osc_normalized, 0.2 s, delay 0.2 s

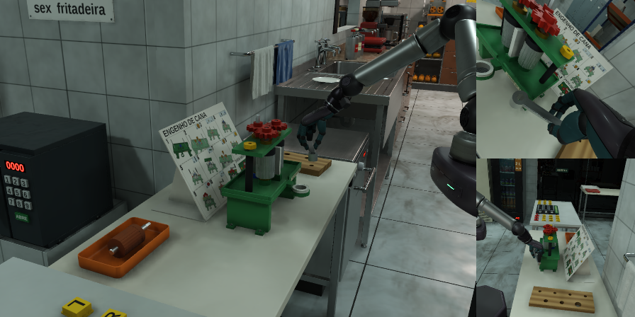R 427 -382 902, 1 0 -100, 100 -5 1, 12, tips 15 34 124, 24 61 125, 6 62 125, -10 42 57, -22 42 51. Base. Camera 612 1075 1380, 4 -94 -34, -100 -5 1

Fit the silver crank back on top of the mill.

[0.094, 0.050, 0.266, 0.000, 0.000, -0.091, 1.00, 0.000, 0.000, 0.000, 0.000, 0.000, 0.000, 0.000, 0.000, 0.000, 0.000, 0.000, 0.000, 0.000, 0.000, 0.000, 0.000, 0.000, 0.000]
